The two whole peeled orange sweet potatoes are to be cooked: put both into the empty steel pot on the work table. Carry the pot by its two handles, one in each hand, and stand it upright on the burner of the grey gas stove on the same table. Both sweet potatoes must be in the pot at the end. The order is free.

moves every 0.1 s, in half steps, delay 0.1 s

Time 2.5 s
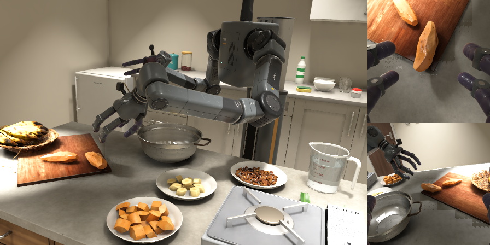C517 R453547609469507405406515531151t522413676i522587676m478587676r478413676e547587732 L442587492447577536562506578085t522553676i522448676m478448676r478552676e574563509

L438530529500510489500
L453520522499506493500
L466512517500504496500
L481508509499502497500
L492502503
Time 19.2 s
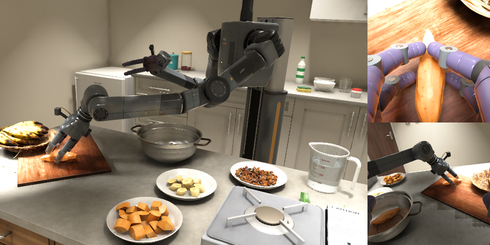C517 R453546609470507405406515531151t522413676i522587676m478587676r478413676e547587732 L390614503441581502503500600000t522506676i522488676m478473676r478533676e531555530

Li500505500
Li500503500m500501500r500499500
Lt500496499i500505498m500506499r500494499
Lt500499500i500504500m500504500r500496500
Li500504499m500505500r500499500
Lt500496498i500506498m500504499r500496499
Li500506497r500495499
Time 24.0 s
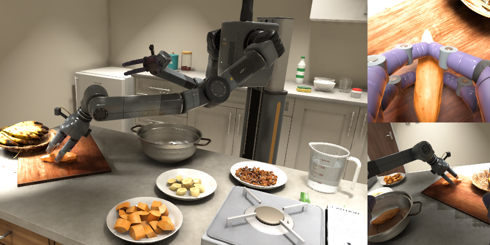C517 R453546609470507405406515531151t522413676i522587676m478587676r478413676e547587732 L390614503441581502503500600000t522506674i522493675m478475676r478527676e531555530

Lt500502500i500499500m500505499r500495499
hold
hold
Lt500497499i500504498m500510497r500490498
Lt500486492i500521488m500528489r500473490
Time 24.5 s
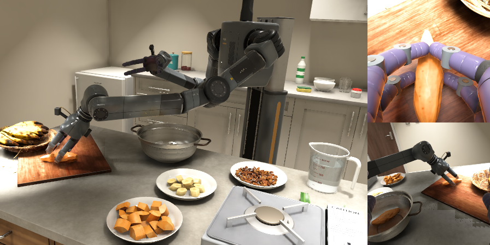C517 R453546609470507405406515531151t522413676i522587676m478587676r478413676e547587732 L390614503441581502503500600000t522509675i522491675m478473676r478528676e531555530

Lt500475485i500535477m500543479r500458480
Lt500478486i500532479m500541480r500459481
Lt500485491i500523487m500532486r500468487
Lt500492495i500514492m500523491r500477492
Lt500499499i500505498m500514496r500486496
Lt500504501i500496502m500505499r500495499
Lt500504501
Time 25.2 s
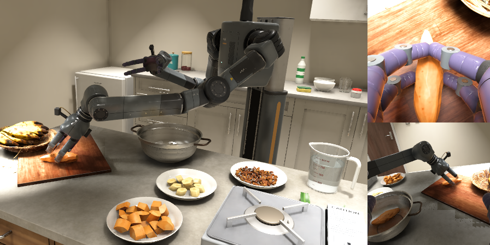C517 R453546609470507405406515531151t522413676i522587676m478587676r478413676e547587732 L390614503441581502503500600000t522508673i522493673m478474676r478527676e531555530

hold
Lt500492496i500511494m500519493r500482494
Lt500479489i500528483m500535484r500465485
Lt500472484i500537474m500547475r500454476
Lt500479488i500530481m500541480r500460481
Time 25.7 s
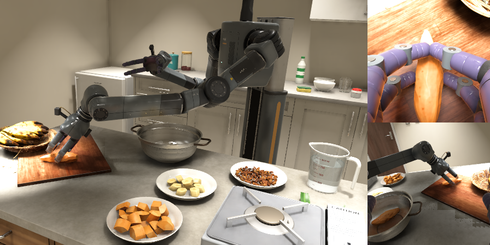C517 R453546609470507405406515531151t522413676i522587676m478587676r478413676e547587732 L390614503441581502503500600000t522507672i522494673m478474676r478527675e531555530

Lt500486493i500521488m500532487r500468488
Lt500493496i500513494m500524492r500477493
Lt500500499i500504498m500514496r500486496
Lt500506501i500495502m500505499r500495499
Lt500505501i500494502
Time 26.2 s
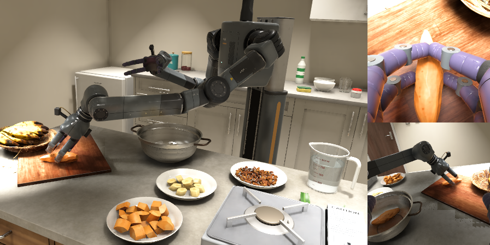C517 R453546609470507405406515531151t522413676i522587676m478587676r478413676e547587732 L390614503441581502503500600000t523508673i522493673m478474676r478527676e531555530

Li500495502
Lt500492497i500510495m500519494r500482494
Lt500479490i500529484m500535484r500465485
Lt500472484i500539474m500547475r500454476
Lt500479489i500529482m500541480r500460481
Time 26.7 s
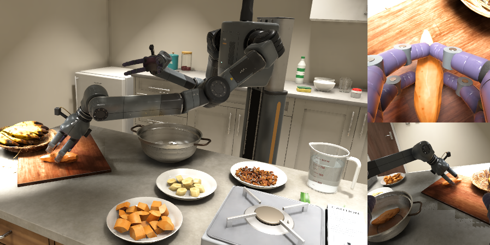C517 R453546609470507405406515531151t522413676i522587676m478587676r478413676e547587732 L390614503441581502503500600000t523508672i522494672m478474676r478527675e531555530

Lt500486493i500521489m500532487r500468488
Lt500493496i500512494m500523491r500477492
Lt500499500i500503499m500514496r500486497
Lt500506502i500494503m500505499r500495500
Lr500495499
hold
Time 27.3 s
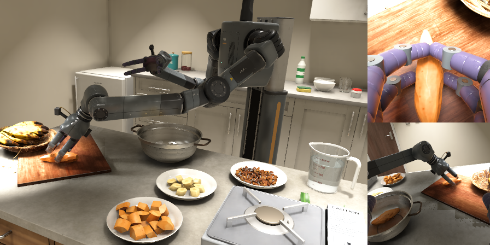C517 R453546609470507405406515531151t522413676i522587676m478587676r478413676e547587732 L390614503441581502503500600000t523509673i522492673m478474676r478528676e531555530

Lt500492497i500511495m500518494r500481494
Lt500479490i500529484m500535485r500465485
Lt500471484i500539474m500546476r500453476
Lt500479488i500529481m500540480r500460481
Lt499486492i500521488m500532486r500468487
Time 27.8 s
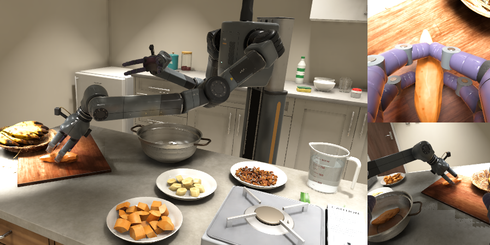C517 R453546609470507405406515531151t522413676i522587676m478587676r478413676e547587732 L390614503441581502503500600000t523507672i522494672m478475676r478526675e531555530

Lt499493496i500512494m500523492r500477492
Lt500499499i500503499m500514496r500486496
Lt500505502i500494503m500505499r500495499
Lt500505501i500494502r500495499
L500490500500498500500t500504501
L502470501t500490495i500514493m500522492r500478493
L509446504t500477488i500531481m500538482r500462483e513508491
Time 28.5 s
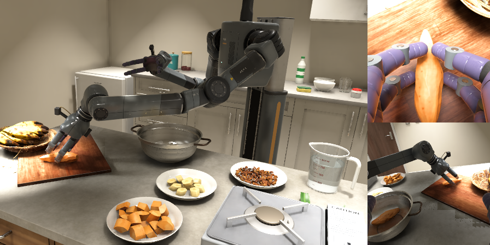C517 R453546609470507405406515531151t522413676i522587676m478587676r478413676e547587732 L390613503442581502503500600005t522512674i522489675m478473676r478528676e531555530

L521430507500498500500t500472484i500538475m500546475r500454476
L533420515501496498500t500478488i500531480m500543478r500458479
L548416520501494498500t500485492i500523487m500535485r500466485
L560420527501492498500t500492495i500515492m500526490r500475490e548520471
L574432531502492496500t500498499i500506498m500517495r500484495e551522475
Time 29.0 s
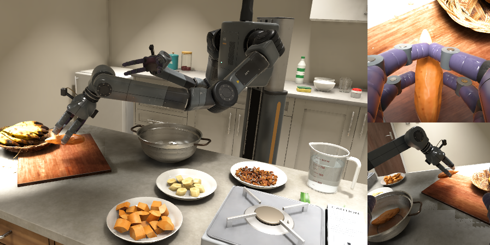C517 R453547609470507405406515531151t522413676i522587676m478587676r478413676e547587732 L397594506441581499499500600000t522506672i522494672m478475676r478526675e539558524

L583446535502490496500t500504501i500496502m500508498r500493498e558520474
L588462538502490496500t500506502i500493503m500505499r500495499e562520475
L594476540502490495500r500495499e563522478
L596486541502490495500t500497499i500504498m500513496r500487496e566520479
L597492542502490495500t500482492i500524487m500531487r500470488e567516482
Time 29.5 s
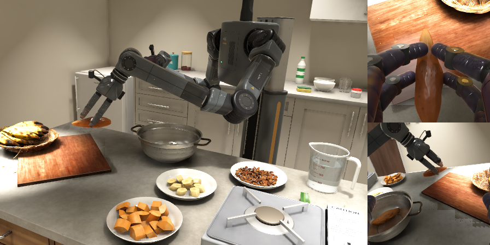C517 R453547609470507405406515531151t522413676i522587676m478587676r478413676e547587732 L420581516443582494489500599005t522513673i522488674m478474676r478528676e557565517

L597494542502488495500t500472485i500538476m500545477r500455478e567512484
L597496542501488494500t500477487i500531479m500543478r500458479e566510486
L597500542501488494500t500485492i500523487m500535485r500466486e565506488
L597502542502488495500t500491495i500515493m500526490r500475491e566504490
L597506542502490495500t500498498i500506497m500517494r500484495e568502491
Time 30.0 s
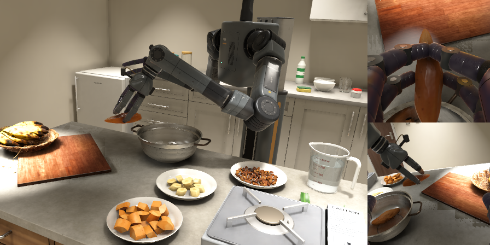C517 R453546609470507405406515531151t522413676i522587676m478587676r478413676e547587732 L447580527447584488478500598000t522507672i522494672m478475676r478526675e577569513

L597508542501490494500t500504501i500497502m500508498r500493498e567498493
L596508541501488494500t500506502i500494503m500505499r500495499e564494494
L588506538502490496500r500495499e559492496
L577508533502490496500t500496499i500504498m500513496r500487497e552494497
L563506526502492495500t500482492i500523487m500530487r500470488e538492498
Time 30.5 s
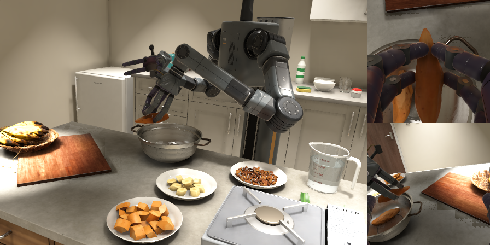C517 R453547609470507405406515531151t522413676i522587676m478587676r478413676e547587732 L474582538450585484468500595004t522513674i522489675m478474676r478528676e596568511

L546504521502494496500t500472485i500538475m500545477r500455478e527492499
L527502512t500477487i500532479m500543478r500457479e515496500
L511502505t500485492i500523487m500535485r500466486e504500502
Lt500491495i500515493m500526490r500475491
Lt500498498i500506497m500517494r500484495
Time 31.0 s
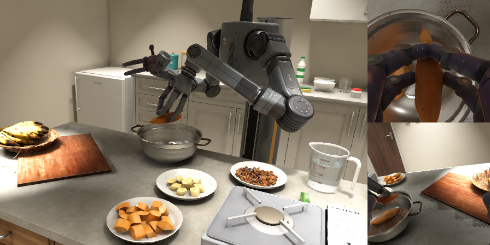C517 R453546609470507405406515531151t522413676i522587676m478587676r478413676e547588732 L484583542453586482464500593000t522506672i522494672m478475676r478526675e604567511

Lt500504501i500497502m500508498r500493498
Lt500506502i500494503m500505499r500495499
hold
Lt500493497i500509495m500518494r500482494
Lt500479490i500528484m500535485r500465486
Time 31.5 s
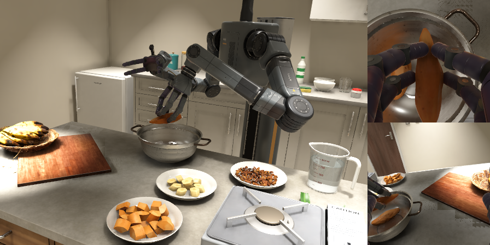C517 R453546609470507405406515531151t522413676i522587676m478587676r478413676e547587732 L484583542453586482464500593005t522513674i522489675m478474676r478528676e603567511

Lt500471484i500538474m500546475r500454476
Lt500479489i500529482m500540480r500460481
Lt500487493i500521489m500532486r500468487
Lt500493496i500512494m500523491r500477492
Lt500500499i500503499m500514496r500486496
Lt500506502i500494503m500505499r500496499
hold
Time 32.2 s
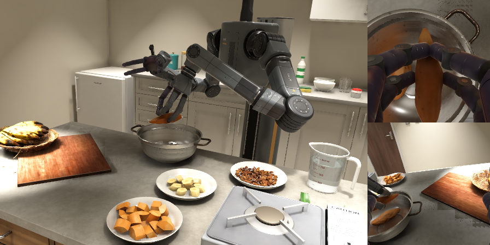C517 R453546609470507405406515531151t522413676i522587676m478587676r478413676e547587732 L484583542453586482464500593000t522509672i522493672m478474676r478527676e603567511

Lr500495499
Lt500489495i500515492m500524491r500476492
Lt500476487i500533480m500539481r500461482
Lt500472484i500538474m500546475r500454476
Lt500479488i500530481m500542479r500458480
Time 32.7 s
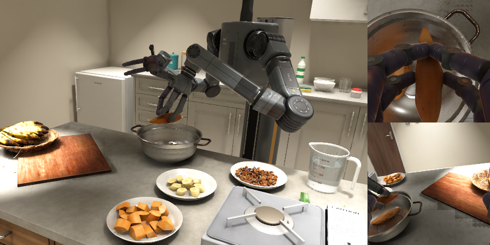C517 R453546609470507405406515531151t522413676i522587676m478587676r478413676e547587732 L484583542453586482464500593000t522507672i522494672m478475676r478527676e603567511

Lt500486492i500522487m500534485r500467486
Lt500492495i500514493m500525490r500475491
Lt500499499i500505498m500516495r500484495
Lt500505502i500495503m500507499r500494499
Lt500505502i500493503m500505499r500495499
Lr500495499
Lt500495498i500506497m500515495r500486496
Lt500481491i500526486m500532486r500469487
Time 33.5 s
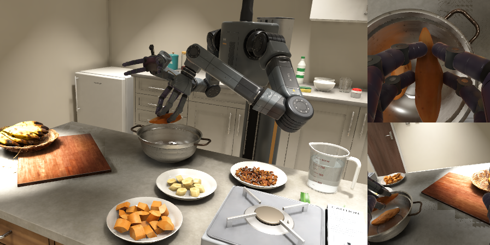C517 R453546609470507405406515531151t522413676i522587676m478587676r478413676e547587732 L484583542453586482464500593005t522513674i522488675m478473677r478528676e603567511

Lt500471484i500539474m500546475r500454476
Lt500478488i500531480m500542479r500458480
Lt500485492i500522487m500534485r500467486
Lt500492496i500514493m500525491r500475491
Lt500499499i500505498m500516495r500485496
Lt500505501i500496502m500507498r500494498
Lt500506502i500494503m500505499r500495499
hold
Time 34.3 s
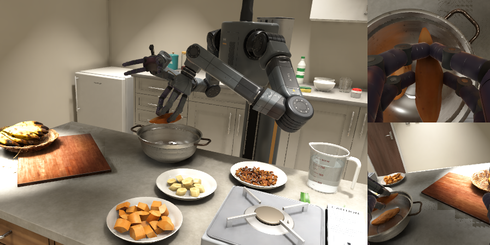C517 R453546609470507405406515531151t522413676i522587676m478587676r478413676e547587732 L484583542453586482464500593000t522509672i522493673m478474676r478527676e603567511

Lt500496499i500505498m500513496r500487496
Lt500482492i500524487m500530488r500470489
Lt500472485i500538475m500545477r500455478
Lt500477487i500532479m500543478r500457479
Lt500484491i500523486m500535484r500466485
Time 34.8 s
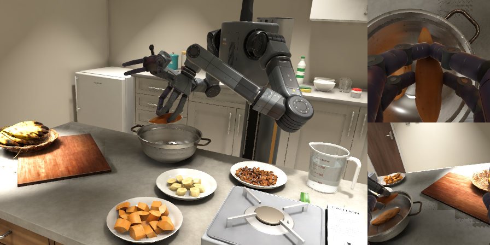C517 R453546609470507405406515531151t522413676i522587676m478587676r478413676e547587732 L484583542453586482464500593000t522507672i522494672m478475676r478526676e603567511

Lt500491495i500515492m500526490r500475491
Lt500498498i500506497m500517494r500484495
L502504501t500504501i500497502m500508498r500493498
L502518501t500506502i500494503m500505499r500495499
L500534500
L501546498t500493497i500509495m500518494r500482494
L501552498t500479489i500528483m500535484r500465485
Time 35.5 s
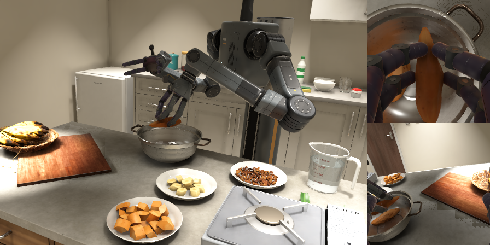C517 R453546609470507405406515531151t522413676i522587676m478587676r478413676e547587732 L484588542453586482464499593005t522513674i522489675m478474676r478528676e605567511

L502558501t500471484i500538474m500546475r500454476e522506514
L501556503t500479489i500529482m500540480r500460481
L499548502500500500500t500487493i500520489m500532486r500468487
L500538500t500493496i500512494m500523491r500477492
L500528500t500500499i500503499m500514495r500486496
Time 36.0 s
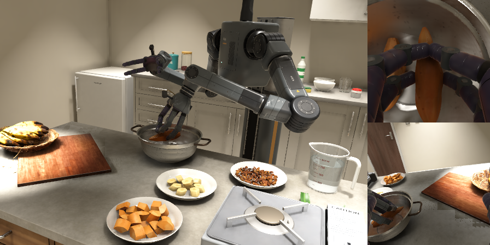C517 R453546609470507405406515531151t522413676i522587676m478587676r478413676e547587732 L484603542453587482463500593000t522507672i522494672m478475676r478527675e611568513

L502518501t500506502i500494503m500505499r500496499
Li500494503
Lr500495499
L500500500t500492497i500511495m500519494r500482494
Lt500479490i500529484m500535485r500465486
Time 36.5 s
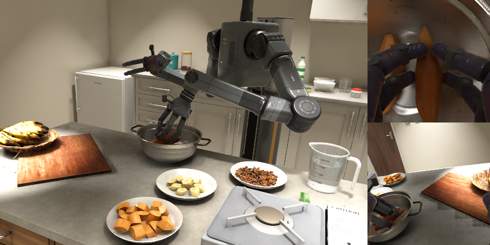C517 R453546609470507405406515531151t522413676i522587676m478587676r478413676e547587732 L484607542453586482463500593005t522513674i522488675m478474676r478528676e612568514

Lt500471484i500539474m500546475r500454476
L500502500t500478488i500530481m500542479r500458480
L500506500t500485492i500522487m500534485r500467486
L500508500t500492495i500514492m500525490r500475491
L500510500t500498499i500505498m500516495r500484496
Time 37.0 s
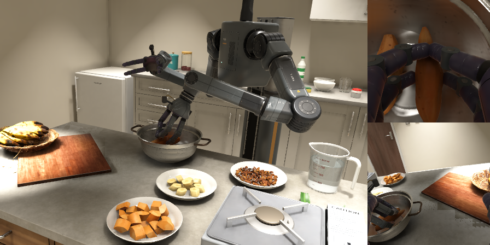C517 R453546609470507405406515531151t522413676i522587676m478587676r478413676e547587732 L484608542453586482463500593000t522507672i522494672m478475676r478527675e612568514

L502510501t500505501i500495502m500506498r500494499
L502510501t500505502i500494503m500505499r500495499
L500508500
L500508500t500495498i500507497m500515495r500485495
L500510500t500482491i500525486m500532487r500468487
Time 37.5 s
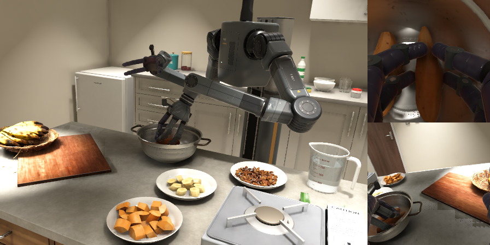C517 R453546609470507405406515531151t522413676i522587676m478587676r478413676e547587732 L484611542453586482463500593004t522512674i522489675m478474676r478528676e613568514

L500510500t500472484i500538475m500545476r500455477e501508507
L500506500t500482489i500527482m500539481r500461482e501506507
Lt500505499i500501497m500518493r500482493
Lt500529503i500472504m500495499r500504499
Lt500534504i500462505m500487500r500511500
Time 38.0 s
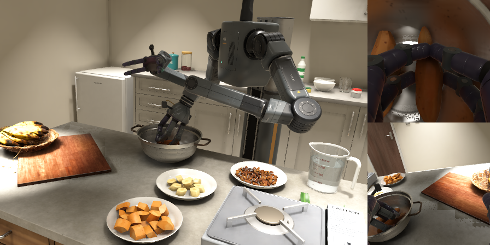C517 R453546609470507405406515531151t522413676i522587676m478587676r478413676e547587732 L484612542453586482464500593000t522510671i522494671m478475676r478527676e614569515

Li500467505m500486500r500512500
Lt500511501i500484501r500510501
Li500496500m500496500r500504500
Lt500499500i500501500r500500501
L500502500r500499500
Lt500498500
Li500501500m500500501
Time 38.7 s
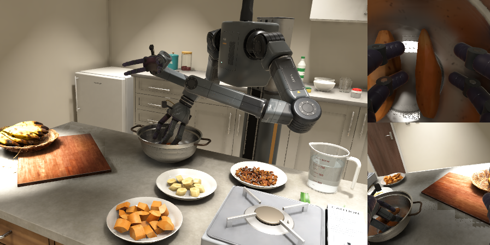C517 R453546609470507405406515531151t522413676i522587676m478587676r478413676e547587732 L484612542453587482463500593061t522540675i522460676m478462675r478538676e614569515

Li500501500
hold
Lt500499500
Li500502500
Lt500499501
Li500501500
hold
Rt500501500i500499500m500499500r500501500
R500502496503498497500t500509500i500491500m500491500r500509500 L500486500
R498506490507496494500t500512500i500488500m500488500r500512500 L500464500
R495508487510494492500t500511500i500489500m500489500r500511500 L500440500
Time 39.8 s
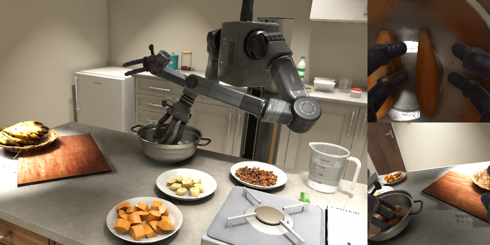C517 R453547608471509405406516530144t522418676i522582677m478582677r478418677e546587733 L485610542453587482463500593056t522538676i522462676m478462676r478538676e613569515

R494512484512492488500t500508499i500490499m500490499r500510499 L500420500e476496489
R494514480516492485500t500505500i500489500m500489500r500511500 L503412499500494500500e468502492
R495516476518490484500t500505500i500489500m500489500r500511500 L506412496501486498500e460498486
R494518473521488483500t500506500i500488500m500488500r500512500 L511434494503476499500t500509500i500491500m500491500r500509501e461478474
R493520473521488483500t500508500i500489500m500489500r500511500 L515468491503468499500t500517500i500483500m500483500r500517501e473464468
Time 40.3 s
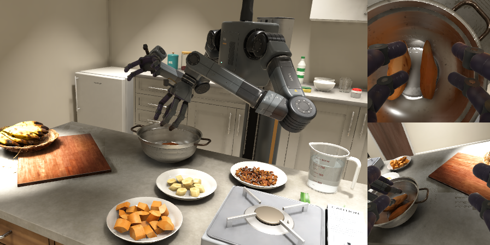C517 R452551603481525405406525525115t522430676i522565676m478565676r478435676e530583735 L486588542454587479457499590056t522538676i522462676m478462676r478538676e607567512

R493518473521490483500t500508500i500489500m500489500r500511500 L518490490503464499500t500519500i500481500m500481500r500519500e478462470
R493518473521490483500t500508500i500488500m500488500r500512500 L518494490504464500500e477464472
R492518474522488481500t500509500i500488500m500488500r500512500 L519494491504464500500m500493499e476466476
R492518474522488481500t500509500i500488500m500488500r500512500 L518496490503464499500e477470479
R493518473521488483500t500509500i500488500m500488500r500512500 L518496490503464499500e476470480
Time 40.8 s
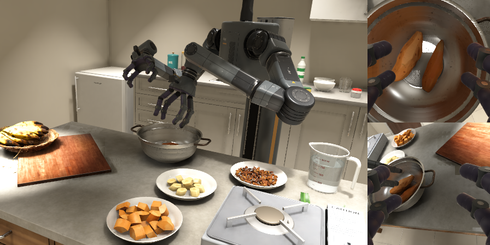C517 R450557595497546411409536522084t522443676i522547676m478547676r478453676e509577731 L491585539464587468429496570096t522558676i522443676m478443676r478557676e600557503

R493518471521488483500t500509500i500488500m500488500r500512500 L518496490505464498500e475472482
R493518471521490483500t500511500i500488500m500488500r500512500 L518494490505464498500e474474484
R493518471519490482500t500512500i500488500m500488500r500512500 L518494490504464500500e478474486
R493520473519488482500t500512500i500494500m500494500r500506500 L518496490503464499500e480474486
R491520472521488483500t500512500i500495500m500495500r500505500 L518496490503464499500e479474488
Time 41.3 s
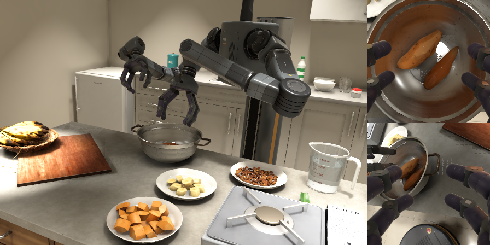C517 R449564587516561422414548520051t522460676i522530676m478530676r478470676e493573718 L496584536477589460409494541096t522558676i522443676m478442676r478557676e594549499

R492520470521490483500t500512500 L518494490504464500500e483474488
R493518471521490483500t500507498i500486496m500486496r500514496 L518494490504464500500e483474488
R493518471521490483500t500503500i500499500m500499500r500501500 L518494490504464500500e483472490
R492520470521490483500t500507498i500491497m500491497r500509497 L518496490505464498500e487472490
R492524468521490483500t500501501i500506502m500506502r500494502 L518496489503464497500e489472491
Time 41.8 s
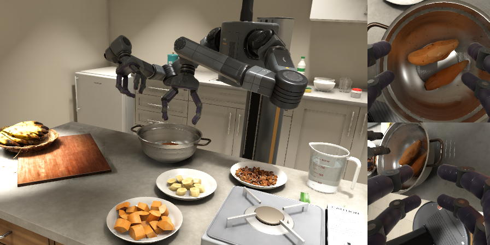C517 R447570580535570438421558521030t522472675i522522675m478522675r478478675e481567702 L502583533491590458400493506096t522558676i522443676m478442676r478557676e589542495

R491526465521488483500 L518496489503464499500e493474492
R492528459521488483500 L518494490504464500500e495470491
R491532452519490482500 L517494488504464500500e498468490
R490538449518492484500r500499500 L517494488504464500500e500468491
R488540449517492486500 L518496490504464500500e501472494
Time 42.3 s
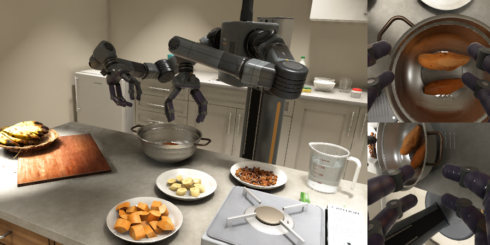C517 R445578569554572457430567525033t522473676i522526676m478526676r478474676e474559680 L507581530506592461404494471096t522558676i522443676m478442676r478557676e587534493

R490536454516492490500 L518496489504464500500e503478497
R491530461512494492500 L518496489505464498500e506480496
R492524468509496495500 L520494489504464500500e511476496
R495518476506498496500 L521496488503464499500e515482496
R497510488 L524500485503464499500
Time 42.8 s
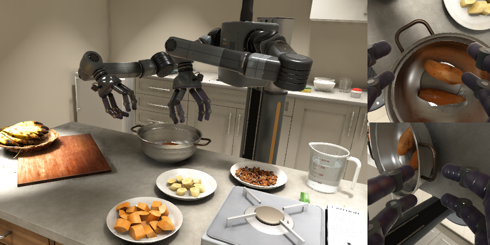C517 R443587559564570470436571529033t522473676i522526676m478526676r478474676e473547658 L513580527519593469420496440096t522558676i522443676m478442676r478557676e589527491

R499504497502500501500 L530504483504464500500
R500500500 L535506481504464500500
L540508479503466499500
L541512477503470499500
L536512479504474500500
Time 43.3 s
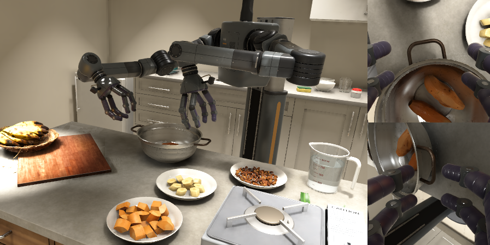C517 R443588558564571471436571529033t522473676i522526676m478526676r478474676e473544654 L523582522528594479445498416096t522558676i522443676m478442676r478557676e599523491

L527508484503478499500
L520506489501484498500
L511504494500492500500
hold
hold
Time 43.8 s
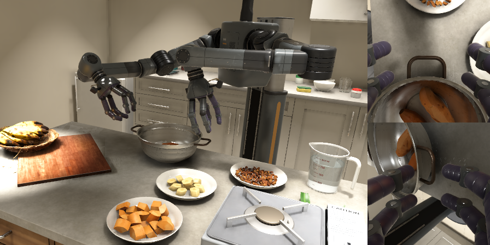C517 R443588558564571471436571529033t522473676i522526676m478526676r478474676e473545654 L528584519531594486459500409096t522558676i522443676m478442676r478557676e607518492

R505510498i500499500m500499500r500501500 L502514501t500498500i500501500m500502500r500498500
R513520495t500504499i500494498m500494498r500506498 L502528501t500495500i500506500m500507500r500493500
R519528491t500503500i500497500m500497500r500503500 L502538501t500499500i500500499m500501500r500499500
R522532490t500504499i500495499m500495499r500505499 L499546502i500500499
R526534492t500501501i500501501m500501501r500499501 L502550501i500498500m500498500
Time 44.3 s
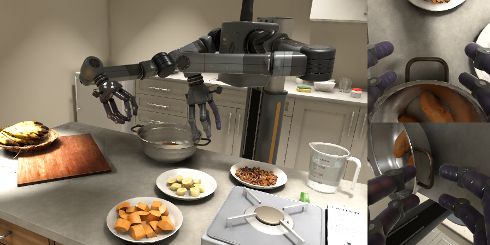C517 R446593556564571471436571529027t522476676i522523675m478523675r478477675e474547655 L529591519531594485459500409091t522555676i522445676m478445676r478554676e607519492

R524530491 L502548501
R521526492 L502540501
R517520492 L502532501
R513516495 L503524499
R508510497 L500516500
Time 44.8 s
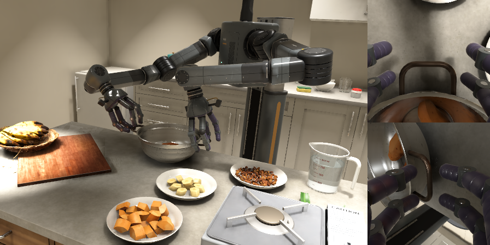C517 R452600554564571471436571529027t522477676i522523676m478523676r478477676e477552655 L529602519531594486458500409094t522557676i522444676m478444676r478556676e606522492

R503504499 L500506500
hold
Rt500505500i500495500m500495500r500504500 Lt500496500i500504500m500505500r500496500
Rt500506500r500505500 Lt500488500i500512500m500512500r500488500
Rt500506500i500495500m500495500r500505500 Lm500512500
Rt500506500i500494500m500494500r500505500 Lt500489500i500512500m500512500r500488500
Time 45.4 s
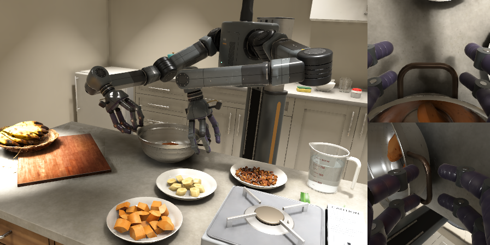C517 R453601553564571471436571529020t522481676i522520676m478520676r478479676e477553655 L529604519531594486458500409086t522553676i522447676m478448676r478552676e606522492

Rt500506500i500495500m500495500r500505500 Lt500488500i500512500m500512500r500488500
Rt500506500i500494500m500494500r500505500 Lt500488500i500512500m500512500r500488500
Rt500506500i500494500m500494500r500505500 Lt500487500i500512500m500512500r500488500
Rt500501499i500494500m500494500r500506500 Lt500498499i500502499m500502499r500498499
Ri500499500m500498500r500500499 Lt500496498i500506498m500506498r500494498
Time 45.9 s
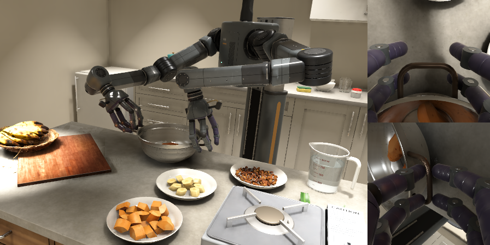C517 R453601553564571471436571529005t522488677i522513676m478513676r478485676e477553655 L529604519531594486458500409048t522533676i522465676m478465676r478534676e606522492

Rt500506497i500493497m500494497r500506497 Lt500494498i500510497m500511497r500489497
Rt500511496i500488494m500489494r500512494 Lt500490498i500514497m500515497r500486497
Rt500512496i500486494m500487494r500515494 Lt500493498
Ri500486494m500487494 Lt500492498i500509498m500514497r500486497
Ri500485493 Lt500495499r500488497
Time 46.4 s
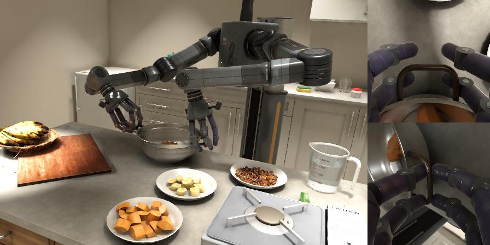C517 R453601553564571471436571529003t522490676i522512676m478511676r478487675e477553655 L529604519531594485458500409026t522524674i522479673m478473674r478527674e606522492

Rr500512495
Lt500508503i500490504m500499502r500501502
Lr500502502
Lm500499502r500501502
hold
